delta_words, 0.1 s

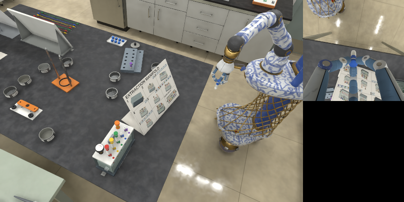R 422 821 825, -1 100 0, -70 -1 -71, 14, tips 0 -15 146, 12 8 146, -14 8 146. Base. Camera 1924, 3 78 63, 100 -4 0

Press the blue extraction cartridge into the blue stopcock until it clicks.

R near 1 close 14t500515492i482488488m519489488 B520520495
